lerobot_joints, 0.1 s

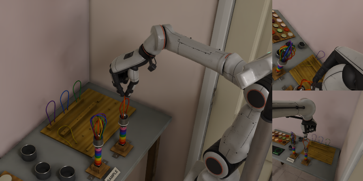R joints 14 -18 114 3 65 -58, 499 -27 309, -4 -3 -100, 95 31 -5, 0, tips 21 55 177, 23 75 179, 9 62 95, -14 59 84, -31 58 77. Torso joints 510. Base. Camera -148 1135 1395, 36 -69 -63, -86 -50 6
{"j1.pos": 14.0, "j2.pos": -18.0, "j3.pos": 113.9, "j4.pos": 2.7, "j5.pos": 65.4, "j6.pos": -57.8, "grip.pos": 0, "thumb_x.pos": 20.9, "thumb_y.pos": 55.2, "thumb_z.pos": 176.8, "index_x.pos": 23.3, "index_y.pos": 75.0, "index_z.pos": 178.5, "middle_x.pos": 9.3, "middle_y.pos": 62.2, "middle_z.pos": 94.6, "ring_x.pos": -13.8, "ring_y.pos": 59.2, "ring_z.pos": 84.0, "little_x.pos": -30.5, "little_y.pos": 57.7, "little_z.pos": 76.5, "t1.pos": 509.7, "forward.pos": 0.0, "left.pos": 0.0, "turn_left.pos": 0.0}

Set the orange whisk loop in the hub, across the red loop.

{"j1.pos": 13.7, "j2.pos": -17.9, "j3.pos": 114.1, "j4.pos": 2.3, "j5.pos": 65.1, "j6.pos": -57.4, "grip.pos": 0, "thumb_x.pos": 23.9, "thumb_y.pos": 61.2, "thumb_z.pos": 174.8, "index_x.pos": 24.3, "index_y.pos": 70.0, "index_z.pos": 176.5, "middle_x.pos": 9.3, "middle_y.pos": 61.5, "middle_z.pos": 95.3, "ring_x.pos": -13.9, "ring_y.pos": 59.6, "ring_z.pos": 83.8, "little_x.pos": -30.5, "little_y.pos": 57.7, "little_z.pos": 75.5, "t1.pos": 509.7, "forward.pos": 0.1, "left.pos": 0.1, "turn_left.pos": 0.0}
